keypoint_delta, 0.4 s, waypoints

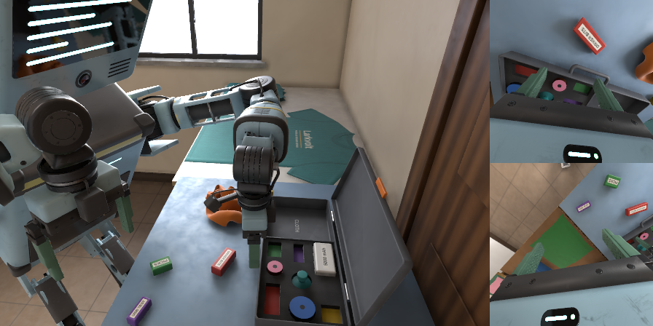R -233 361 371, 0 100 0, 59 0 81, 110. L 16 519 532, 0 100 1, -1 -1 100, 88. Base. Camera 603, 0 50 87, 100 0 0

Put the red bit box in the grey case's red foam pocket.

R500500500 L437494524551501486448500511
